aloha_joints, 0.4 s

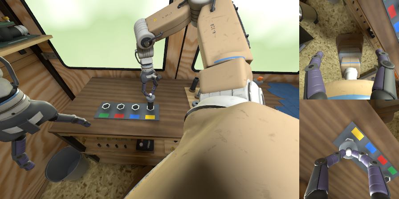R joints -37 137 26 107 -62 33 61, 339 -408 154, -15 2 -99, 22 98 -1, 10, tips 0 -15 145, 0 12 145. L joints 135 -12 -106 81 -71 45 -86, 347 -2 253, 0 0 -100, 0 -100 0, 126, tips 0 75 146, 0 -74 147. Torso joints 430. Base. Head -52 45. Camera 78 -67 541, 43 -56 -71, -79 -62 0
[2.353, -0.202, -1.859, 1.414, -1.237, 0.782, -1.498, 1.00, 0.000, 0.075, 0.146, 0.000, -0.074, 0.147, -0.647, 2.389, 0.449, 1.864, -1.080, 0.582, 1.070, 0.08, 0.000, -0.015, 0.145, 0.000, 0.012, 0.145, 0.430, 0.000, 0.000, 0.000, -0.907, 0.786]

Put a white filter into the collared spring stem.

[2.353, -0.203, -1.859, 1.413, -1.237, 0.782, -1.499, 1.00, 0.000, 0.075, 0.146, 0.000, -0.074, 0.147, -0.656, 2.386, 0.450, 1.865, -1.073, 0.572, 1.074, 0.00, 0.000, -0.011, 0.143, 0.000, 0.006, 0.143, 0.430, 0.000, 0.000, 0.000, -0.906, 0.786]
